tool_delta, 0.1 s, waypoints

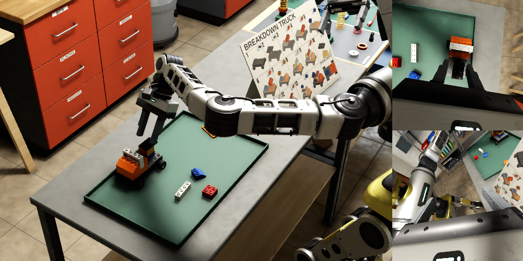R 411 819 1508, -38 48 -79, -71 40 58, 110. L -147 1025 1263, -32 87 -37, -76 0 65, 42. Base. Camera 1989, -1 62 78, 100 1 0

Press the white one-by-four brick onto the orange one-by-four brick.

R500499500 L507472492487500524500 B500500500
